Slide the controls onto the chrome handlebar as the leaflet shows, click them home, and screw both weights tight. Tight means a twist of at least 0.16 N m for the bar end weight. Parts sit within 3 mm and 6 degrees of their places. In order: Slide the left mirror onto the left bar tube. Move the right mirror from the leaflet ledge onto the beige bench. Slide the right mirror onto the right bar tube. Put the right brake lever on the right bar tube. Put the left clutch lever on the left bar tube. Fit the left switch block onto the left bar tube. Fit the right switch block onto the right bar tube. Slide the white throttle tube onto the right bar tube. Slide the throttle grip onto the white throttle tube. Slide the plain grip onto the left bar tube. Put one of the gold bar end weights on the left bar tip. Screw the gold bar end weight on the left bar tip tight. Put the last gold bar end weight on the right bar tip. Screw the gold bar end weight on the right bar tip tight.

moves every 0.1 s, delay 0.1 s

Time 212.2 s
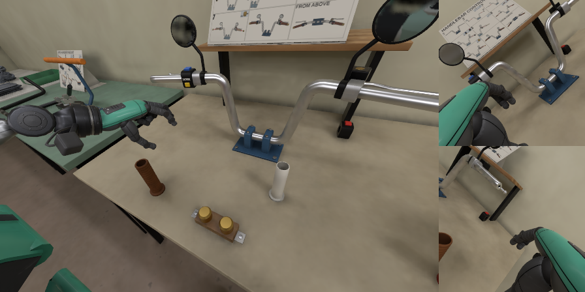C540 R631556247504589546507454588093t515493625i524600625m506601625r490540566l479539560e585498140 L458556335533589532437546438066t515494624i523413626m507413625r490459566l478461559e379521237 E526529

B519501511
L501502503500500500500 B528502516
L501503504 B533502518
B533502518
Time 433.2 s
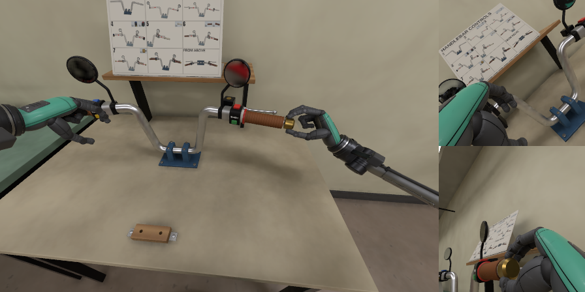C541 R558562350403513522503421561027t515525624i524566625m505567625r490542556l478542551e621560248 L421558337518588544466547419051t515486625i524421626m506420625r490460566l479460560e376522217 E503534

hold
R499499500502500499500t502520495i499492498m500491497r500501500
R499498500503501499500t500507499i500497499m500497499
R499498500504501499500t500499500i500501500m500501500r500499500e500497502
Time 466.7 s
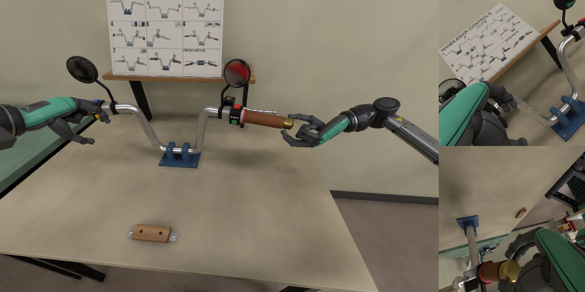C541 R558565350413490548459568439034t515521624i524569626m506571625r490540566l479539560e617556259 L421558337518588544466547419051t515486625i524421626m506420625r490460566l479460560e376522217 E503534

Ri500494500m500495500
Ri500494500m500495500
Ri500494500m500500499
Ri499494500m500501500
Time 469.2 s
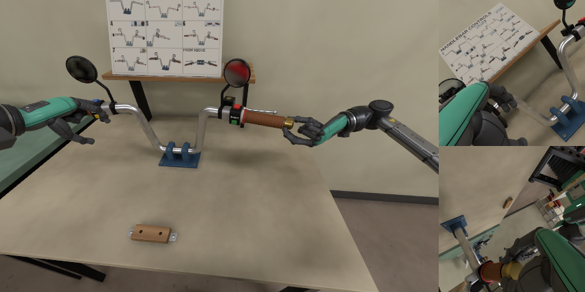C541 R558565350413494550453546425022t513525624i524557625m506567625r490542556l478542551e614557261 L421558336518588544466547419051t515486625i524421626m506420625r490460566l479460560e376522216 E503534

R500499499500500500500
hold
Rt508528489i497487494r500501500
hold
Rt506522493i498491496m500486495
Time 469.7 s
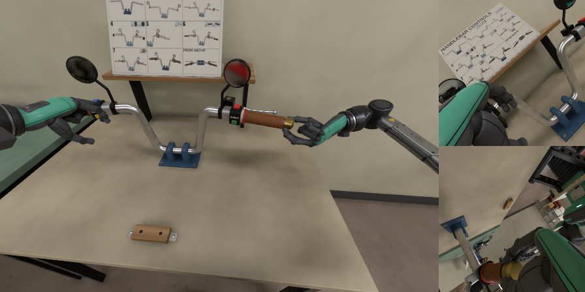C541 R558565350413494550454547425022t513525624i524557625m506567625r490543556l478542551e614557262 L421558337518588544466547419051t515486625i524421626m506420625r490460566l479460560e376522216 E503534

Rt498505499i500498499m500495499
Rt492493502i501502501m500501501r500499500
Rt492493501i500503501m500502500
Rt492494501i500503501m500502500
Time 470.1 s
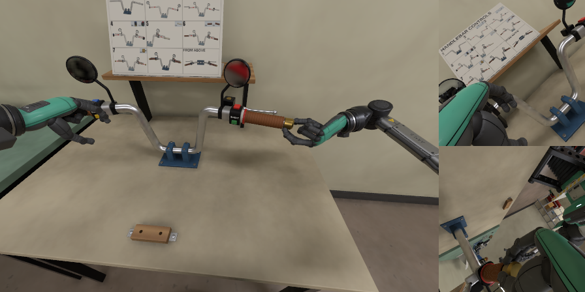C541 R558566350413494550454547425018t521529623i524556624m506568625r490543556l478542551e614557262 L421558337518588544466547419051t515486625i524421626m506420625r490460566l479460560e376522216 E503534

Rt496496500i500503500m500502500
Rt498494500i500507500m500505500r500500501l500499501
Rt500491500i501519499m500511499r500499502
Rt501492500i501523499m500510499r500499506l501498505
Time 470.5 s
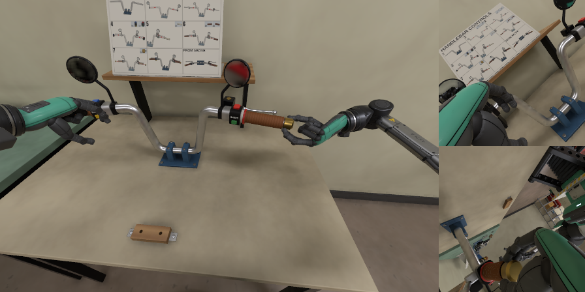C541 R558565350413494550453547425034t513520624i524564625m506573626r490542557l478542551e614557262 L421558337518588544466547419051t515486625i524421626m506420625r490460566l479460560e376522217 E503534

Rt502496501i499514500m500505500r500499505l500499503
Rt501499500i499503500m500500501l501499505
Rm500498500r500500502l500499504
R502500498i500498500r500500502l501499504
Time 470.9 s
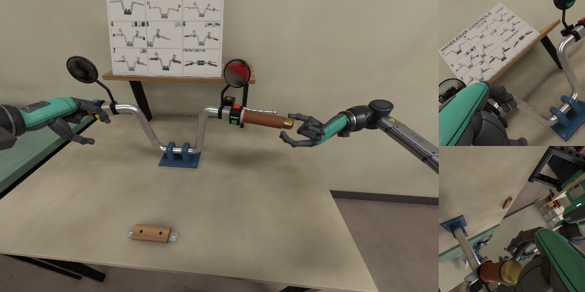C541 R558565350413494550453546425052t514514624i524582625m506581625r490541562l478540555e614557262 L421558337518588544466547419051t515486625i524421626m506420625r490460566l479460560e376522217 E503534

R514499494499501501500r500500502l500500502
R529498490r500500502
R545500487498501501500r500500502
R553504485496503502500
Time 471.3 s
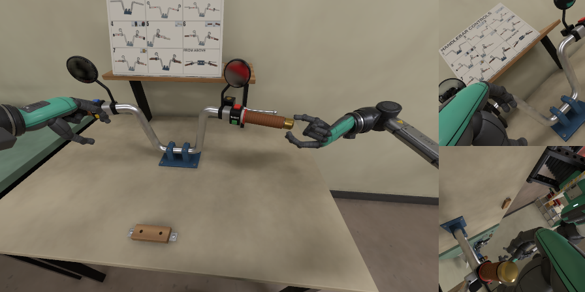C541 R563565348414494551452545425050t514514624i524580625m506579625r490541564l478539559e616556259 L421558337518588544466547419051t515486625i524421626m506420625r490460566l479460560e376522217 E503534

R544505488490509505500
R529504493484514508500
R515500494481517509500
R506495492481518508500
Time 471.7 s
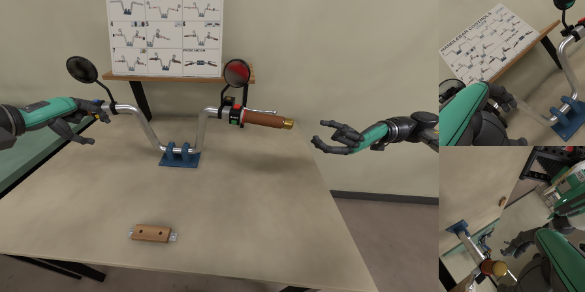C541 R581566344421496561441532426050t514514624i524580625m506579625r490541566l478539559e621555251 L421558337518588544466547419051t515486625i524421626m506420625r490460566l479460560e376522217 E503534

R500491491481518508500
R497489490482519508500
R495488490482519509500
R494489490482519509500
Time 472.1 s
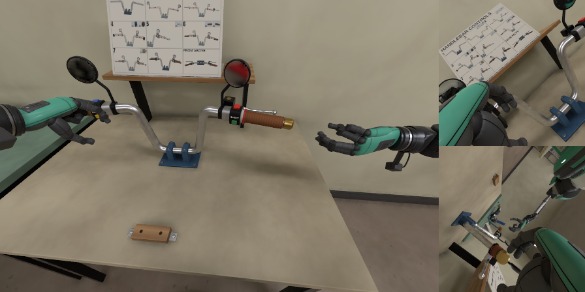C541 R583564341439506579421506439050t514514624i524580625m506579625r490541566l478539559e628548237 L421558337518588544466547419051t515486625i524421626m506420625r490460566l479460560e376522217 E503534

R493490491483519509500
R492491491483519509500
R492492492483519510500
R493494492483519511500
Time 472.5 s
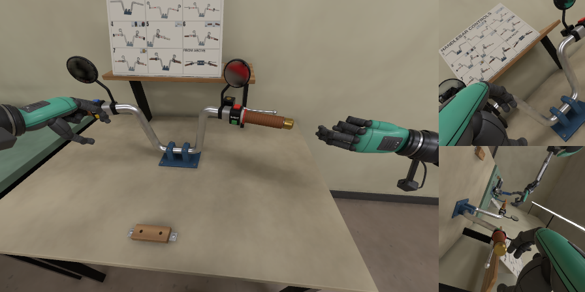C541 R581560338461521590408482465050t514514624i524580625m506579625r490541566l478539559e632533225 L421558337518588544466547419051t515486625i524421626m506420625r490460566l479460560e376522217 E503534

R494495492484519511500
R494495493484519512500
R496496494484518512500
R497497494484518513500
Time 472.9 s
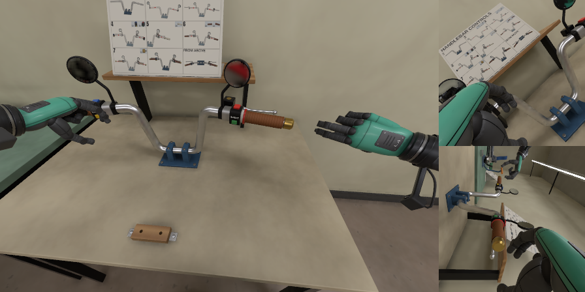C541 R579559335482538591407462497050t514514624i524580625m506579625r490541566l478539559e631521218 L421558337518588544466547419051t515486625i524421626m506420625r490460566l479460560e376522217 E503534

R499497495484518513500
R500497496484517513500t501500500
R502497497486514512500
R503497498488511511500
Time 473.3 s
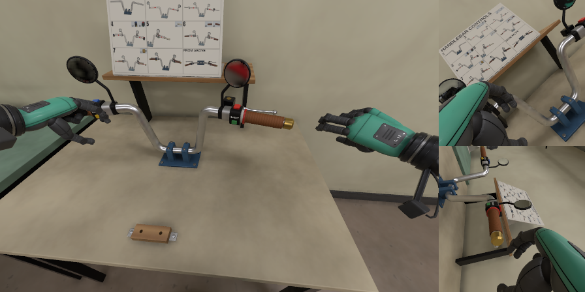C541 R579558333495556583420449530050t515514624i524580625m506579625r490541566l478539559e630518213 L421558337518588544466547419051t515486625i524421626m506420625r490460566l479460560e376522217 E503534

R504497498489510510500
R507497499487512511500
R511495499485514513500
R516495500484515515500
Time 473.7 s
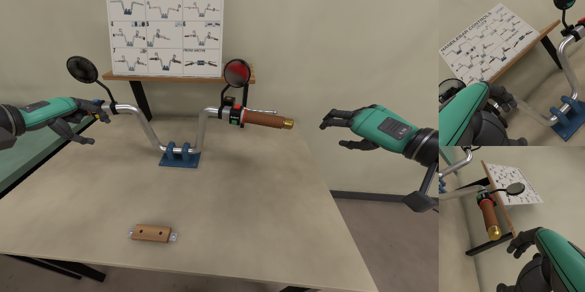C541 R581558332498569572435444552050t515514624i524580625m506579625r490541566l478539559e630524209 L421558337518588544466547419051t515486625i524421626m506420625r490460566l479460560e376522217 E503534

R520495500483515516500
R522495501483514516500
R523496500484512514500e500501499
R523500496488508511500
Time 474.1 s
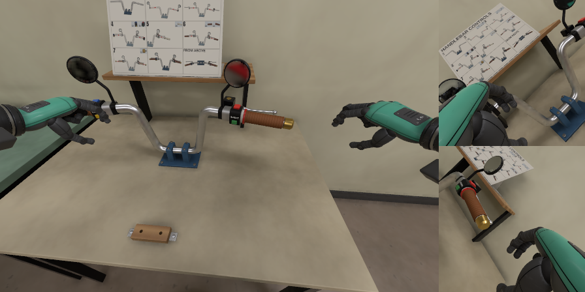C541 R588557331493583555461447576050t515514624i524580625m506579625r490541566l478539559e630524208 L421558337518588544466547419051t515486625i524421626m506420625r490460566l479460560e376522217 E503534

R520503492492505509500
R513504493
hold
R501499500500500500500
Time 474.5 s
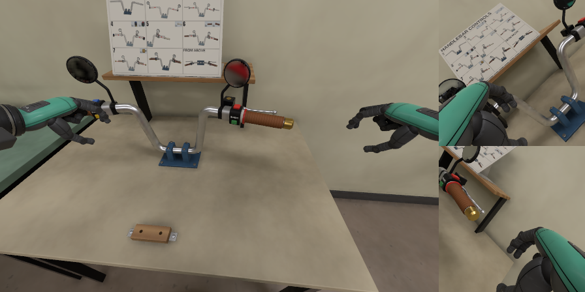C541 R595558328486588545475453585050t515514624i524580625m506579625r490541566l478539559e630524205 L421558337518588544466547419051t515486625i524421626m506420625r490460566l479460560e376522217 E503534

hold
hold
hold
hold
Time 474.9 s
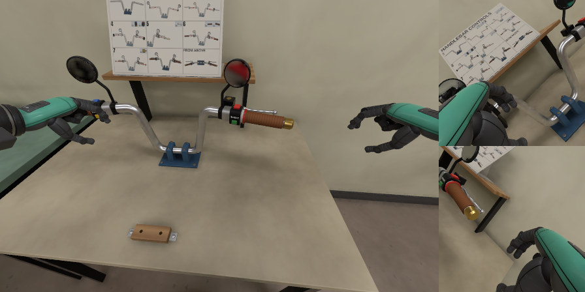C541 R596558328486588545475453585050t515514624i524580625m506579625r490541566l478539559e630524205 L421558337518588544466547419051t515486625i524421626m506420625r490460566l479460560e376522217 E503534

hold
hold
hold
hold
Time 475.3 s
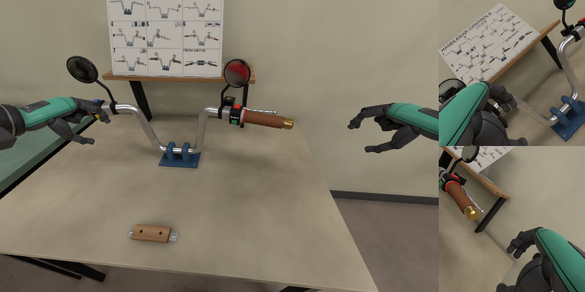C541 R596558328486588545475453585050t515514624i524580625m506579625r490541566l478539559e630524205 L421558337518588544466547419051t515486625i524421626m506420625r490460566l479460560e376522217 E503534

hold
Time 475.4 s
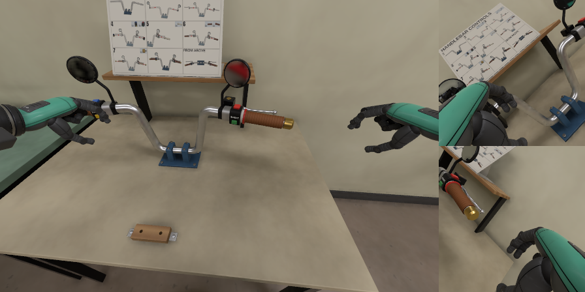C541 R596558328486588545475453585050t515514624i524580625m506579625r490541566l478539559e630524205 L421558337518588544466547419051t515486625i524421626m506420625r490460566l479460560e376522217 E503534

hold
hold
hold
hold
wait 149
done
